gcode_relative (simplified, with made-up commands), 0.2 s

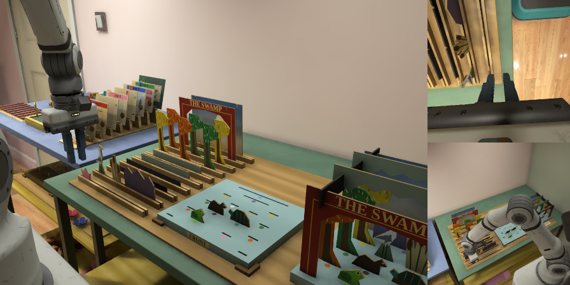R 362 376 89, 0 1 -100, -100 -3 0, 16. Base. Camera 21 -421 411, 67 66 -34, 70 -71 -1

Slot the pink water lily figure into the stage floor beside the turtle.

G91 G1 X12.9 Y7.1 Z-20.7
